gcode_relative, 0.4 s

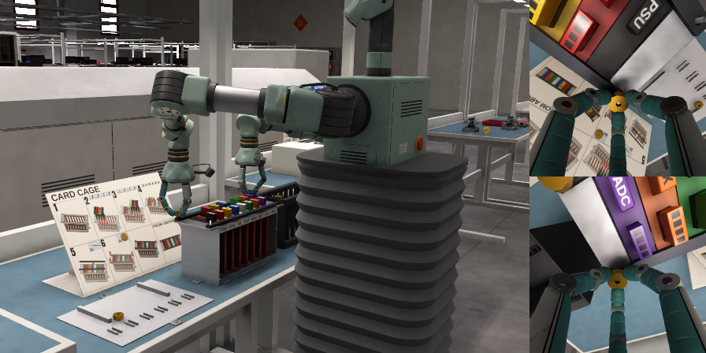R 527 -138 202, -1 0 -100, 83 56 0, 19, tips 0 -17 146, 15 7 146, -16 9 146. L 532 197 200, 0 0 -100, -94 34 0, 20, tips 0 19 146, 15 -9 146, -15 -8 146. Base. Camera -562 1376 627, 55 -81 -20, -83 -56 2

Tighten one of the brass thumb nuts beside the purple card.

T1 G91 G1 X0.3 Y-0.2 Z6.7 A0.2 B-0.4 C36.8 S26.0
T1 M100 (thumb) 0.0 -7.2 1.6
T1 M100 (index) 8.0 3.1 2.5
T1 M100 (middle) -8.0 5.3 2.4
T2 G91 G1 X-0.3 Y-0.5 Z6.8 A0.1 B0.0 C37.9 S26.6
T2 M100 (thumb) 0.0 7.9 2.1
T2 M100 (index) 7.6 -5.6 2.4
T2 M100 (middle) -6.2 -3.2 2.1
